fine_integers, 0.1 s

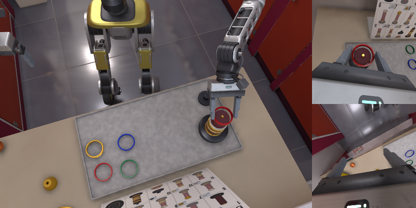R 360 -299 1091, 0 0 -100, 0 100 0, 110. L 520 386 988, 71 2 -71, 2 -100 0, 67. Base. Camera 794 137 1738, -39 2 -92, 4 100 1
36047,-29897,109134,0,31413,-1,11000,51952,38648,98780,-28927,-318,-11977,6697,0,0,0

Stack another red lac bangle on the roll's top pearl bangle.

36047,-29901,109130,1,31413,2,11000,51952,38647,98480,-28925,-322,-11980,6226,-17,-7,1
